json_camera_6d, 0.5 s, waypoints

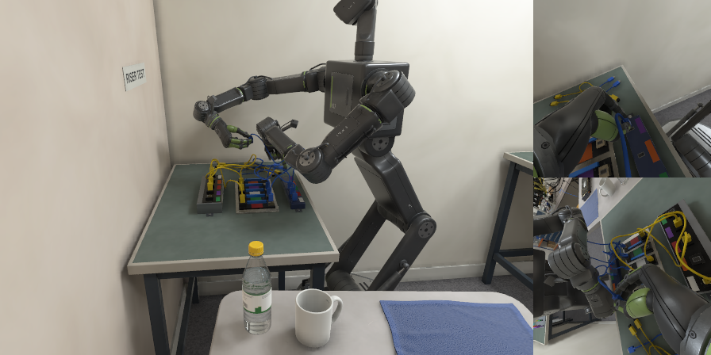R -71 -151 1416, 95 17 25, -2 85 -53, 4, tips 15 37 124, 24 56 125, 5 55 125, -10 43 56, -22 42 51. L 74 -54 1474, 35 87 36, 9 36 -93, 0, tips 15 -36 124, 16 -55 125, 6 -45 63, -10 -42 56, -22 -42 51. Base. Camera 553, -1 -94 -35
{"right": {"position": [-0.071, -0.151, 1.416], "rotation": [0.300, -0.496, -0.815, -0.020, 0.851, -0.525], "gripper": 0.004, "thumb": [0.015, 0.037, 0.124], "index": [0.024, 0.056, 0.125], "middle": [0.005, 0.055, 0.125], "ring": [-0.010, 0.043, 0.056], "little": [-0.022, 0.042, 0.051]}, "left": {"position": [0.074, -0.054, 1.474], "rotation": [0.934, -0.354, -0.047, 0.088, 0.355, -0.931], "gripper": 0.000, "thumb": [0.015, -0.036, 0.124], "index": [0.016, -0.055, 0.125], "middle": [0.006, -0.045, 0.063], "ring": [-0.010, -0.042, 0.056], "little": [-0.022, -0.042, 0.051]}, "base": [0.000, 0.000, 0.000]}

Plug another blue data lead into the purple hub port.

{"right": {"position": [-0.071, -0.152, 1.417], "rotation": [0.300, -0.496, -0.815, -0.021, 0.850, -0.526], "gripper": 0.000, "thumb": [0.016, 0.053, 0.118], "index": [0.022, 0.048, 0.122], "middle": [0.005, 0.046, 0.121], "ring": [-0.010, 0.043, 0.056], "little": [-0.021, 0.042, 0.051]}, "left": {"position": [0.077, -0.038, 1.479], "rotation": [0.923, -0.386, 0.001, 0.159, 0.378, -0.912], "gripper": 0.000, "thumb": [0.016, -0.047, 0.121], "index": [0.018, -0.043, 0.121], "middle": [0.006, -0.045, 0.063], "ring": [-0.010, -0.042, 0.056], "little": [-0.021, -0.042, 0.051]}, "base": [0.000, 0.000, 0.000]}
